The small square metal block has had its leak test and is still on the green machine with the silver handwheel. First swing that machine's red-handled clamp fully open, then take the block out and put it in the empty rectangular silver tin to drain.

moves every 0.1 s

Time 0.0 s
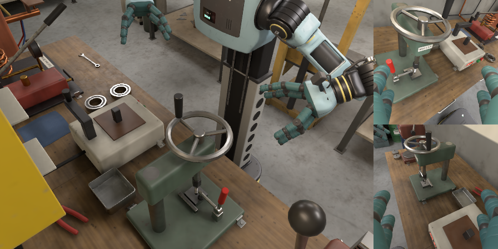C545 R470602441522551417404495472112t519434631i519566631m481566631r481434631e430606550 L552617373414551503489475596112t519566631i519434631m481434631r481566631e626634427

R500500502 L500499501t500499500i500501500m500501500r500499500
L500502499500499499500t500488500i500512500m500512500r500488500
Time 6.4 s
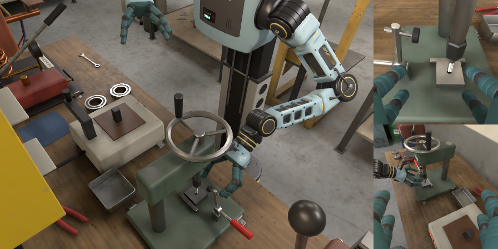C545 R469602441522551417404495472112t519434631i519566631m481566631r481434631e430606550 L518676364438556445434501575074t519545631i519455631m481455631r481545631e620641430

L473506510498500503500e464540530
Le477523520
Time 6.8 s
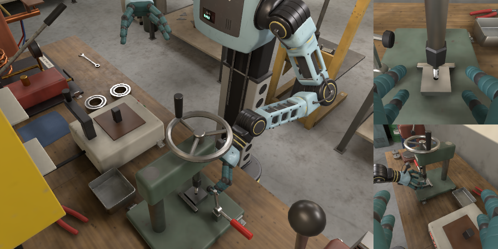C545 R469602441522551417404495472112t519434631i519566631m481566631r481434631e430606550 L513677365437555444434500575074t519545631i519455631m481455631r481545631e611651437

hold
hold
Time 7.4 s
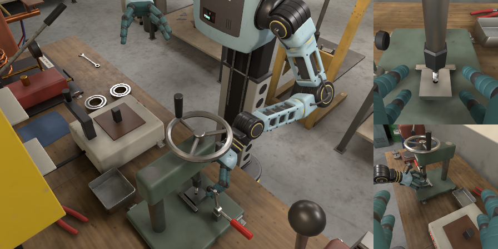C545 R469602441522551417404495472112t519434631i519566631m481566631r481434631e430606550 L510679363437554444434500575065t519540631i519459631m481459631r481540631e609652437

L487512490t500500499i500501500m500501500r500499500e482509496
L490509491t500501500i500499500m500499500e485507496
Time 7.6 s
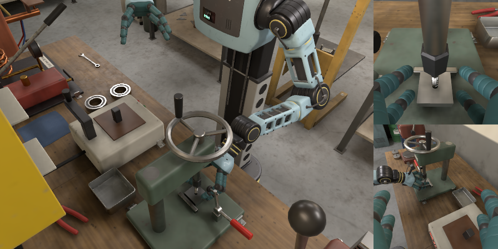C545 R469602441522551417404495472112t519434631i519566631m481566631r481434631e430606550 L508681362437554444434500575059t519538631i519463631m481463631r481537631e606654436

L494506495r500504500e490504497
Le495502499
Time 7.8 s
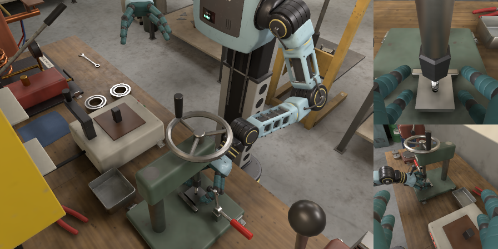C545 R469602441522551417404495472112t519434631i519566631m481566631r481434631e430606550 L507682361437555444434500575063t519540631i519461631m481460631r481539631e604655436

hold
hold
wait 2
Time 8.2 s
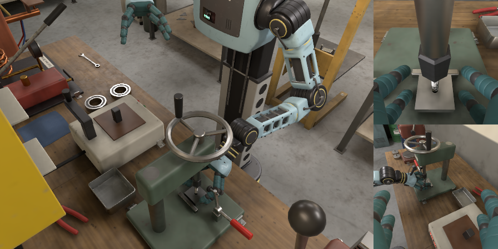C545 R469602441522551417404495472112t519434631i519566631m481566631r481434631e430606550 L507683361437555444434500575063t519540631i519460631m481460631r481540631e604655436

L500499500
L501499499
hold
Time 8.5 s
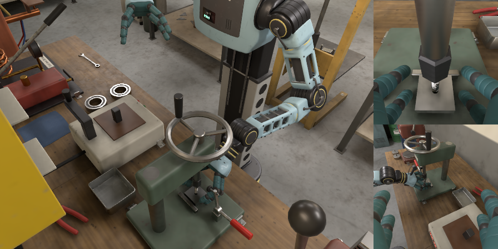C545 R469602441522551417404495472112t519434631i519566631m481566631r481434631e430606550 L507683360437555444434500575063t519540631i519460631m481460631r481540631e604655436

hold
hold
hold
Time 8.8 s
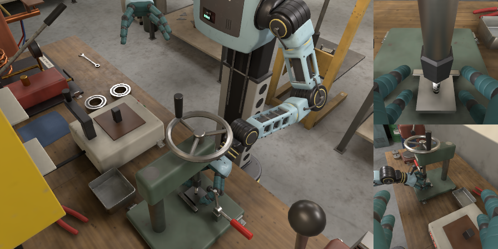C545 R469602441522551417404495472112t519434631i519566631m481566631r481434631e430606550 L507683360437555444434500575063t519540631i519460631m481460631r481540631e604655435

Lt500488500i500512500m500512500r500488500
hold
